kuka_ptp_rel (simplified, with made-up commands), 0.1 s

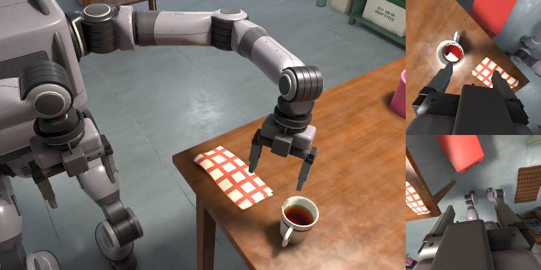R joints 105 -5 -85 74 -76 97 -99, 396 75 223, 0 0 -100, 0 -100 0, 94. L joints 87 64 -79 77 95 -90 -45, 501 435 140, 10 -16 -98, -85 -53 0, 92. Torso joints 270. Camera 842 49 735, -61 37 -70, 51 86 0

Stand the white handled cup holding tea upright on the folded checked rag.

R: PTP_REL {A1 0.05, A2 -0.02, A3 0.03, A4 -0.04, A5 0.03, A6 0.04, A7 -0.01}
L: PTP_REL {A1 0.46, A2 -3.04, A3 0.18, A4 -6.60, A5 0.02, A6 0.63, A7 -0.85}
